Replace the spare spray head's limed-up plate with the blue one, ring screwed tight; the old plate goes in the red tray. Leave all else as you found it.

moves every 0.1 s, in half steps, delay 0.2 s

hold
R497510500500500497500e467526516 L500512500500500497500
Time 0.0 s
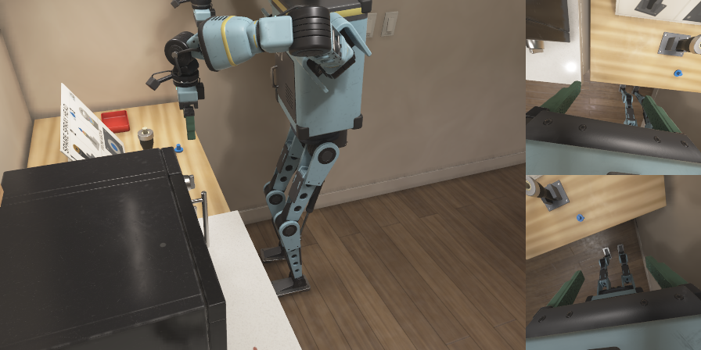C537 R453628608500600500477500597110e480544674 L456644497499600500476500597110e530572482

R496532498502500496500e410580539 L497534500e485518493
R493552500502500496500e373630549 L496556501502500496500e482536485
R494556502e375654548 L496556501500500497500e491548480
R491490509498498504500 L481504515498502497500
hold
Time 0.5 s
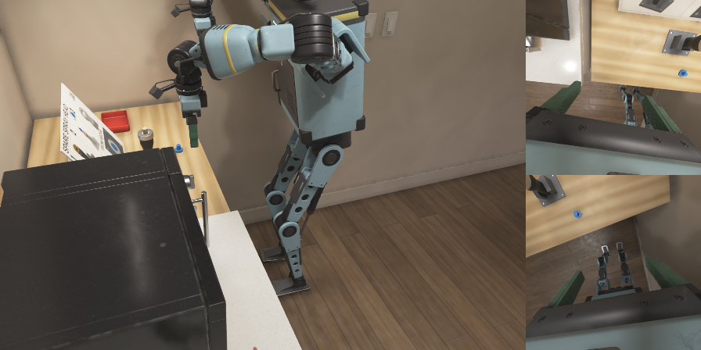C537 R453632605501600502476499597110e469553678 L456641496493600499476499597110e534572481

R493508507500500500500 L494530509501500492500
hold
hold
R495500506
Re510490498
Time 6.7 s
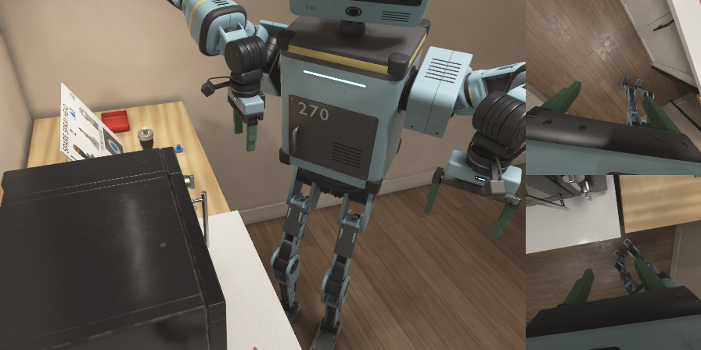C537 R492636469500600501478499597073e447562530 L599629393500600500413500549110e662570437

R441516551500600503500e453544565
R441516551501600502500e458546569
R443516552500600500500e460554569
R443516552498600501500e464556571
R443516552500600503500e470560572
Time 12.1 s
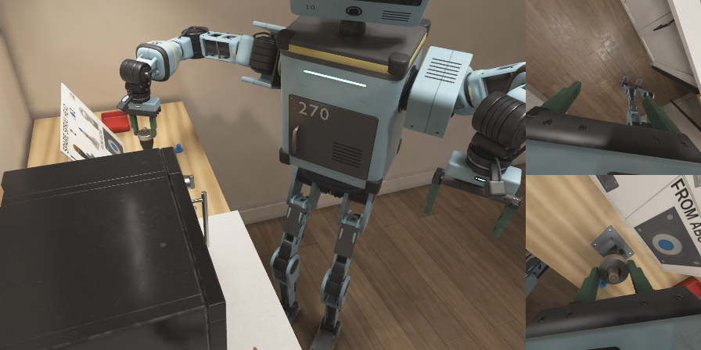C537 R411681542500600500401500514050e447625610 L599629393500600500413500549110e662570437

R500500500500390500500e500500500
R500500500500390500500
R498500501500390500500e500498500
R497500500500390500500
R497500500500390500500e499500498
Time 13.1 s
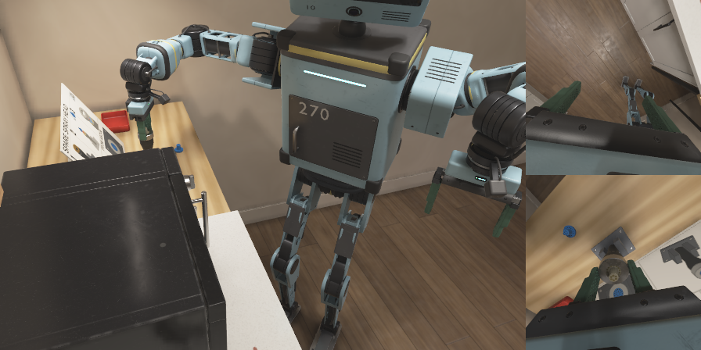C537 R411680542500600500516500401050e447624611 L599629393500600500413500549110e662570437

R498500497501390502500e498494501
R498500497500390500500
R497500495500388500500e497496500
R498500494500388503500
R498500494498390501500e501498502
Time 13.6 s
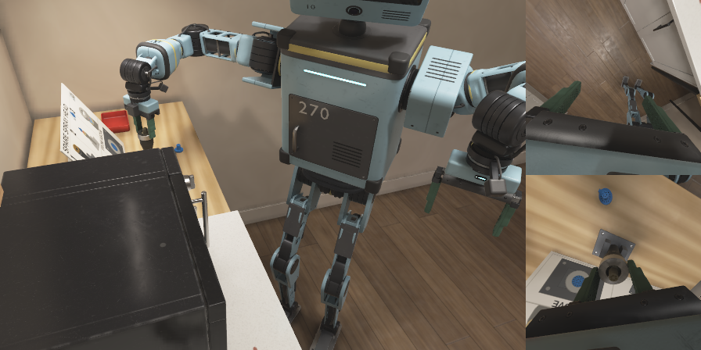C537 R411680543500600500593500463050e447622611 L599629393500600499413500549110e662569438

R499500496498390501500
R499500496498390501500e501500502
R501500494500390500500
R501500494500390500500e499500498
R501500494500388500500
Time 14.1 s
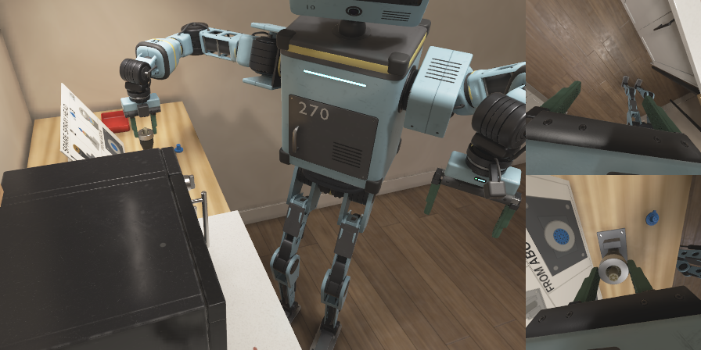C537 R411680543500600501580500561050e447621611 L599629393500600499413500549110e662569438

R502500496499388498500
R502500496499390498500e499500498
R502500496500390500500
R502500496500390500500
R503500498500388500500e500498500
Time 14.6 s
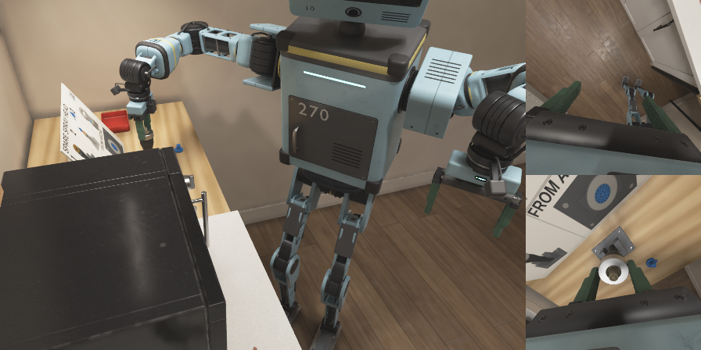C537 R411680542499600500489500599050e447621611 L599629393500600500413500549110e662570437

R502500499500396500500
R502500499502436499500
R502500499502478499500
R502500499500496500500
hold
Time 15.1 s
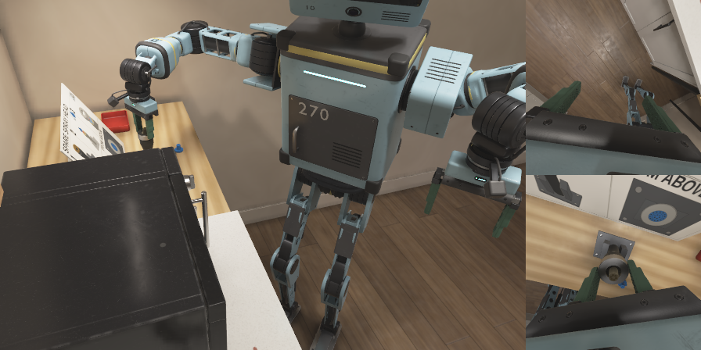C537 R411680542500600500421500561050e447620610 L599629393500600500413500549110e662570437

R502500499500500500513
R502500499500504500500
R502500499500514500500
R500500500500550500500e500506500
R498500501500586500500
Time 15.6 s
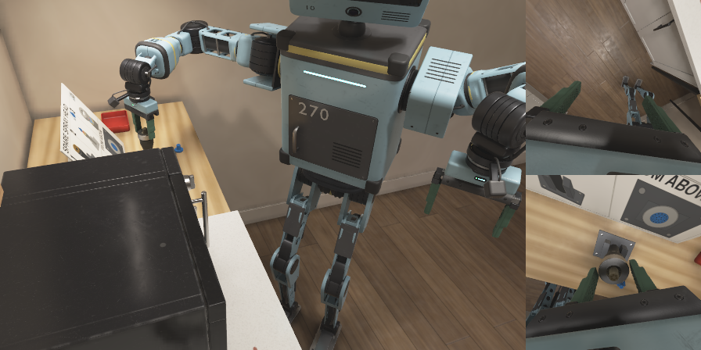C537 R411680542500600500422500562063e447620610 L599629393500600500413500549110e662570437

R498500501500604500500e501504502
R501502502500608500500
R500500500500608500500e501504502
R500500500500608500500
R500500500500608500500e501504502
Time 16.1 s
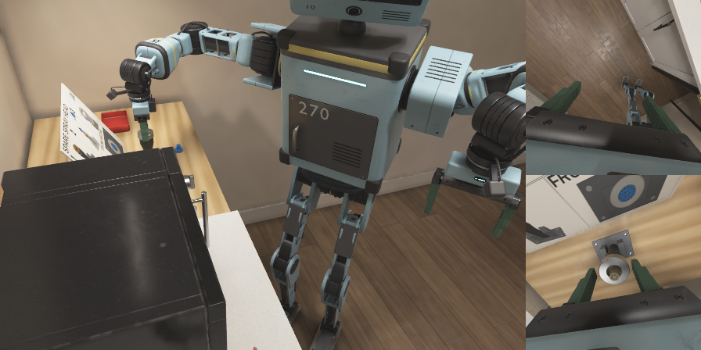C537 R411680542500600500494500600063e447621610 L599629393500600500413500549110e662570437

R501502502500608500500
R500500500498608501500e503508500
R500500500498608501500
R500502500500608500500
R500500500500608500500e500504500
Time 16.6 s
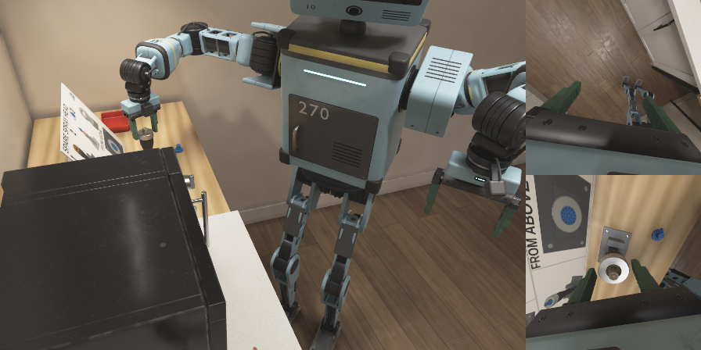C537 R411681542500600500582500558063e447622611 L599629393500600500413500549110e662570437

R500502500500608500500
R500500500498608501500
R500500500498608501500e503508500
R500500500500608500500 Le497498500
R500500500499608498500
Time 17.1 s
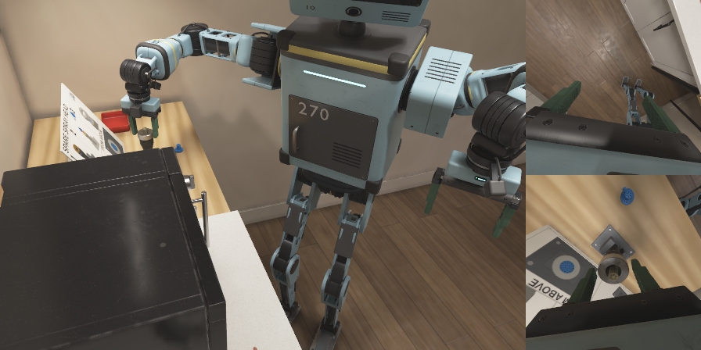C537 R411681542499600500592501461063e447623611 L599629393500600500413500549110e662570437

R500498500498608501500e501500502
R501504502500608500500
R500500500500606500500e501506502
R500500500500608500500
R500502500500600500460e501504502
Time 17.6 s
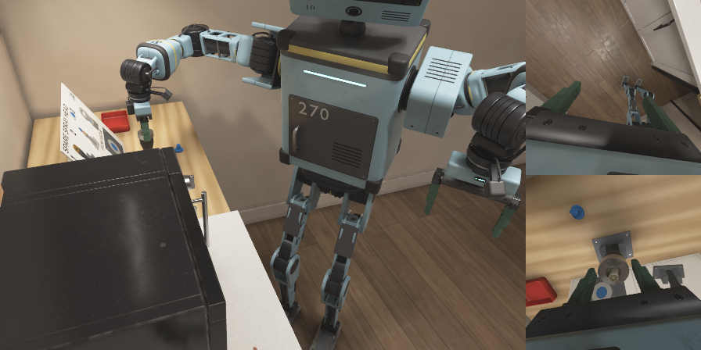C537 R411681542500600500516500401063e447624611 L599629393500600500413500549110e662569438

R500504500502560499460
R499500498500510500460
R500498500500454500460
R500498500500412500490e501498502
R500498500500394500490
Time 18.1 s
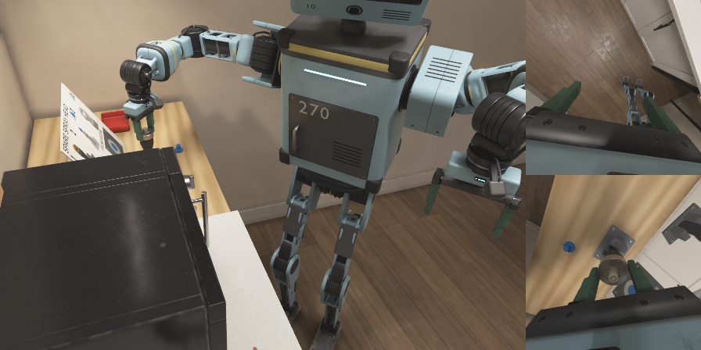C537 R411681542500600500467500406050e447623611 L599629393500600500413500549110e662569438

R500498500500392500490e501500502
R500498500500392500500
R500498500500390500500e500500500
R499498498500392500500
R499498498500392500500e500500500
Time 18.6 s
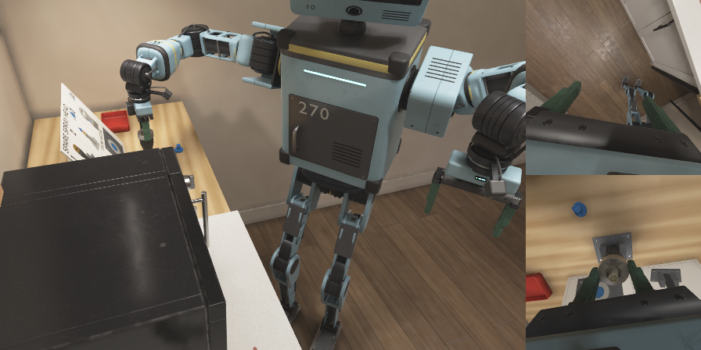C537 R411681542500600500560500420050e447623611 L599629393500600500413500549110e662569438

R500498500500392500500
R500498500500392500500
R500498500500392500500e500498500
R500498500500392500500
R500498500500392500500e499500498
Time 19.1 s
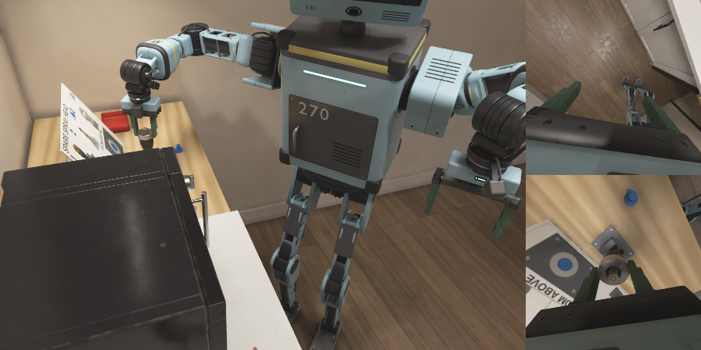C537 R411681543500600500600500508050e447622611 L599629393500600500413500549110e662570438

R500498500500390500500
R500498500500392500500e499498498
R502498499501392502500
R502498499500392500500e500500500
R502498499500392500500
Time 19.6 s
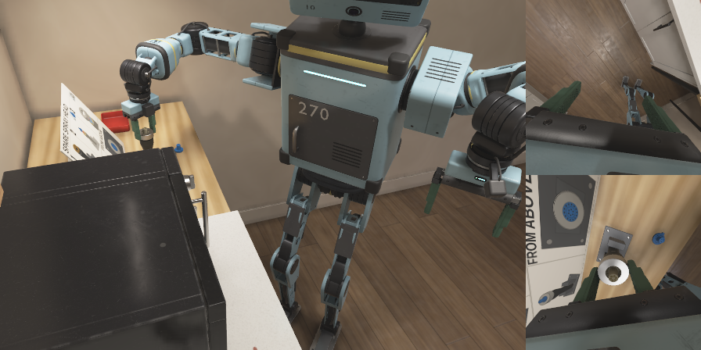C537 R411681542500600500545500589050e447621611 L599629393500600500413500549110e662570437

R500498500500392500500e500500500
R500498500500390500500
R500496500500392500500
R500498500500400500500e499502498
R500498500501436502500
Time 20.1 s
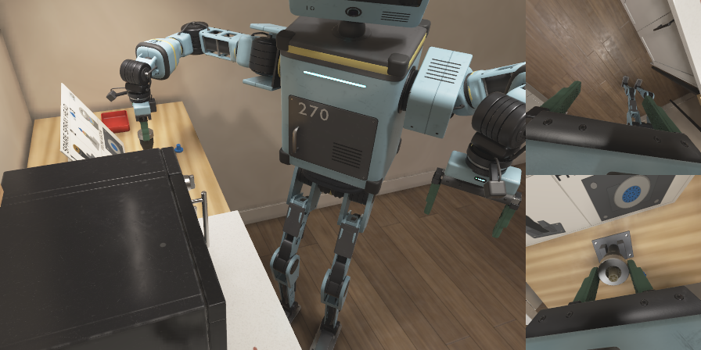C537 R411681542500600500448500586050e447620611 L599629393500600500413500549110e662570437

hold
hold
R500498500500500500500
hold
hold
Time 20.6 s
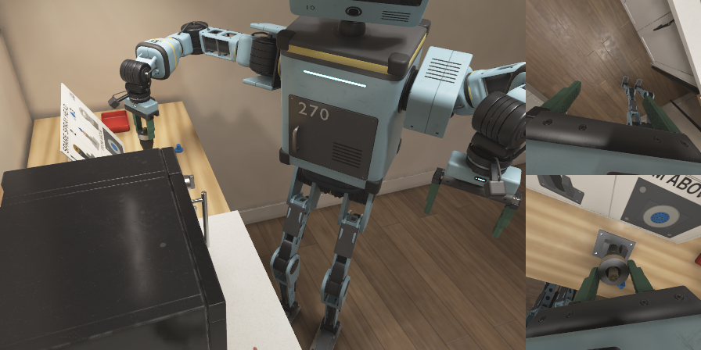C537 R411681542500600500420500560050e447621611 L599629393500600500413500549110e662570437

R500498500500504500513
R500498500500514500500
R501498502500550500500
R500500500500586500500
R500500500500604500500e500504500
R500500500500608500500
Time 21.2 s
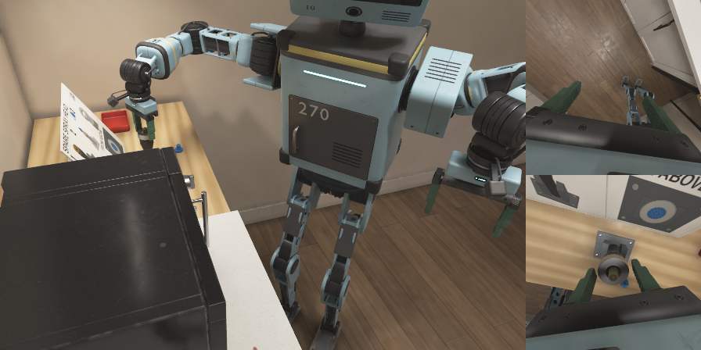C537 R411681542500600500438500579063e447620611 L599629393500600500413500549110e662570437

R500500500500608500500e500504500
R500502500500608500500
R500500500500608500500e501504502
R500500500500608500500
R500500500500608500500e501504502
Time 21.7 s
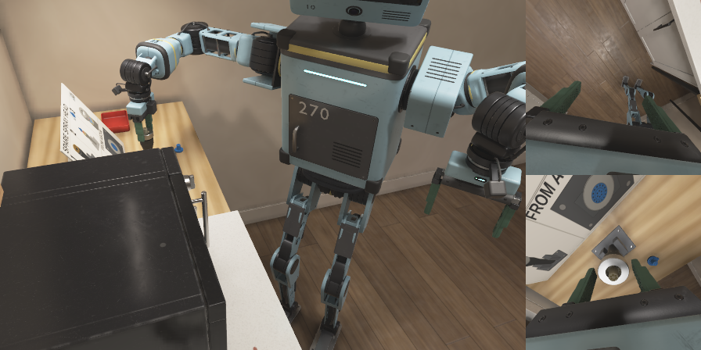C537 R411681542499600500534500594063e447621611 L599629393500600500413500549110e662569438

R501500502500608500500
R500498500498608501500e503508500
R502500499498608501500
R500500500499608498500
R500498500499608498500e500504500
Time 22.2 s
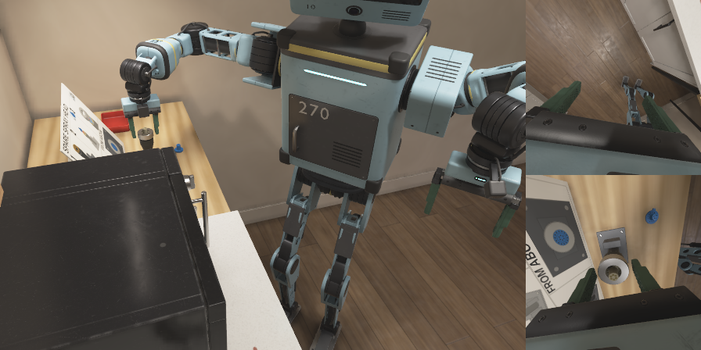C537 R411681542499600500598500521063e447622611 L599629393500600500413500549110e662570437

R500502500500608500500
R499500498501610502500e500506500
R500500500500608500500
R500498500498608501500
R501500502500608500500e501502502
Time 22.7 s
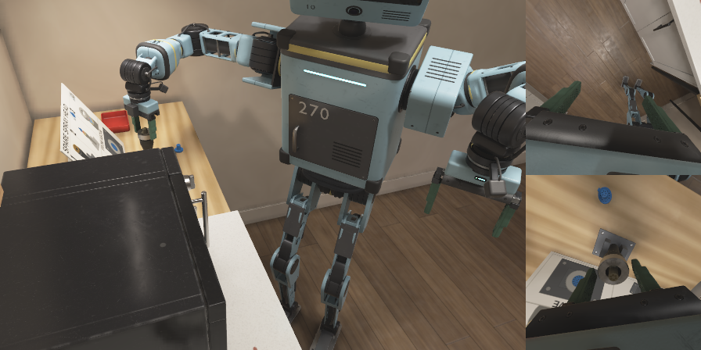C537 R411681542500600500569500428063e447623611 L599629393500600500413500549110e662569437

R500500500500608500500
R499500498500608500500e500510497
R500502500500600500460
R500500500500560500460
R500494500498510501460
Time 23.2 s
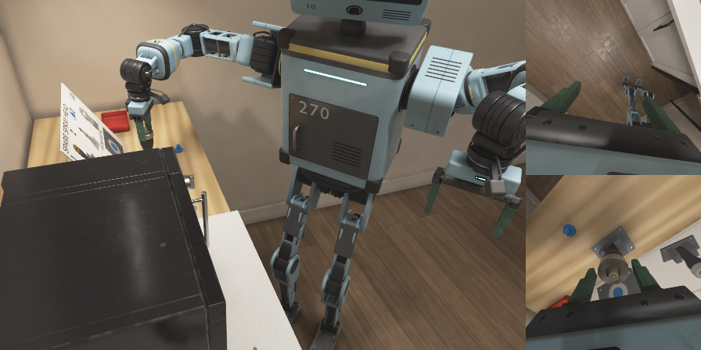C537 R411681542500600501477500403063e447624610 L599630393500600500413500549110e662571437

R500500500500454500460
R500500500500412500490e499500498
R500500500500394500490
R500500500500392500490
R500500500500392500500e498500497
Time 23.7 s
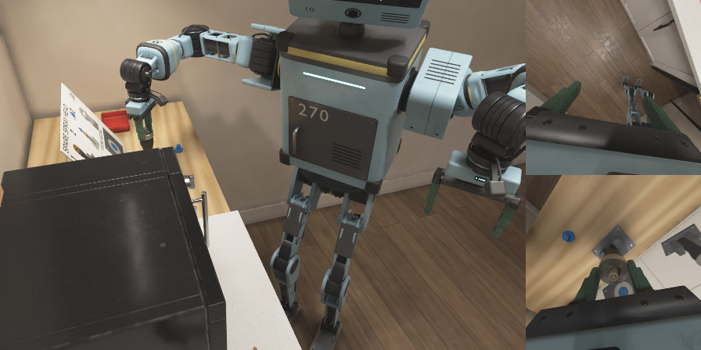C537 R411680542499600500503500400049e447624611 L599629393500600500413500549110e662570437

R500500500500392500500
R500500500500392500500
R500500500501392502500e499498498
R500500500501392502500
R500500500501390502500e499500498
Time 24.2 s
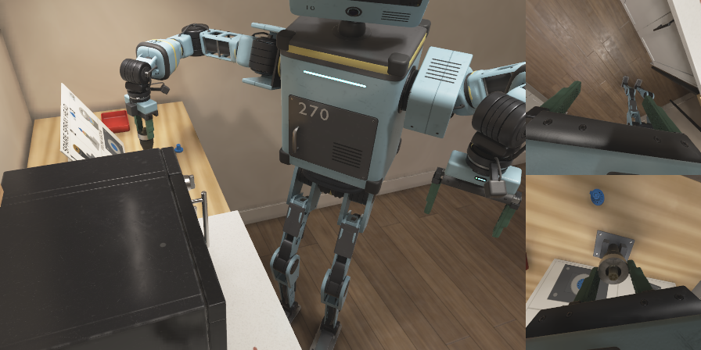C537 R411680542500600500586500449049e447623611 L599629393500600500413500549110e662570437

R500500500501390502500
R500500500501392502500e499500498
R500500500501392502500
R500500500501392502500
R500500500501392502500e499500498
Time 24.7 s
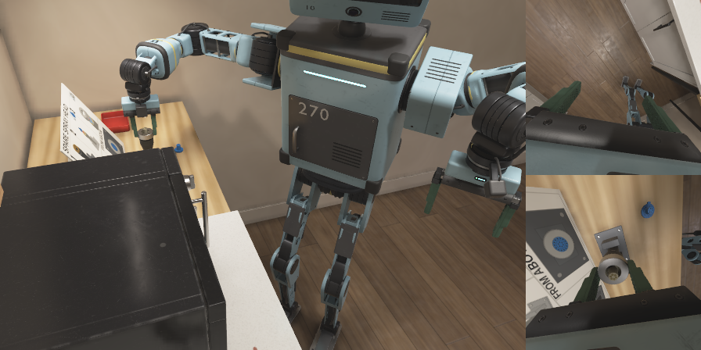C537 R411680542500600500589500546049e447622611 L599629393500600500413500549110e662570437

R500500500501392502500
R500500500500390500500
R500500500500392500500e501500502
R500500500500392500500
R500500500500392500500
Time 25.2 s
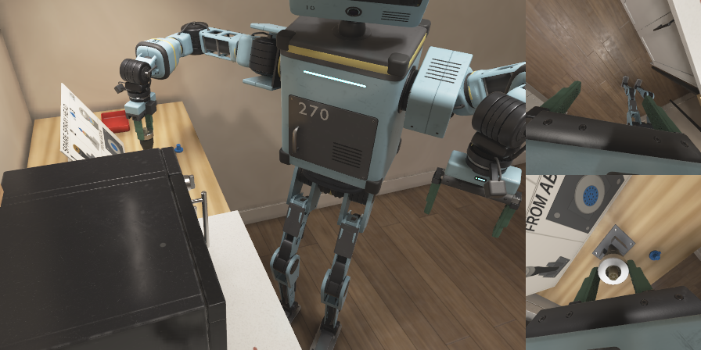C537 R411680542500600500507500600049e447621611 L599629393500600500413500549110e662570437

R500500500500392500500e501500502
R500500500500398500500
R500500500500436500500
hold
hold
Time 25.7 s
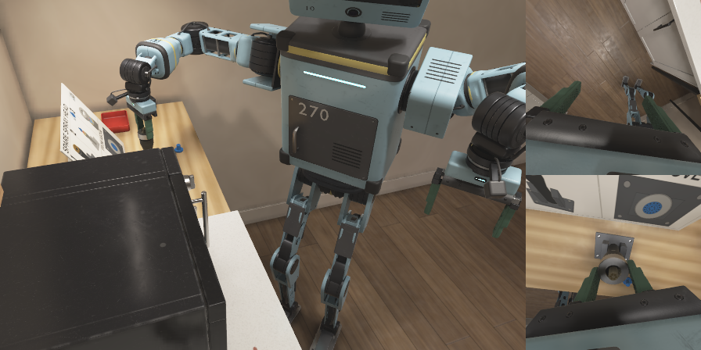C537 R411680542500600500423500564049e447621611 L599629393500600500413500549110e662570437

hold
R500500500500504500514
R500500500500514500500
R500500500500550500500
R500500500500586500500e501504502
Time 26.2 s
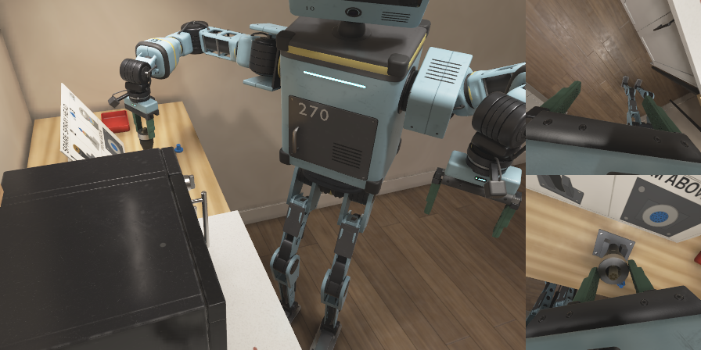C537 R411680542500600500422500562063e447620611 L599629393500600500413500549110e662570437

R500500500498604501500
R500500500498608501500e502504503
R500500500500608500500
R499500498500608500500e499504498
R500502500500608500500
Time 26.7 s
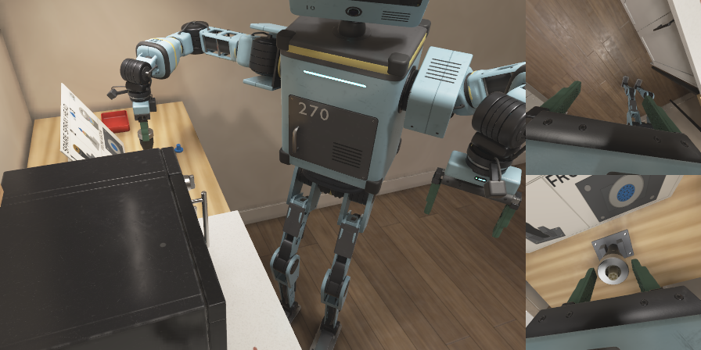C537 R411680542499600500494500600063e447621611 L599629393500600500413500549110e662569438

R500500500500608500500e501504502
R500498500499608498500
R500500500500608500500e501504502
R501502502500608500500
R500500500498608501500e503508500
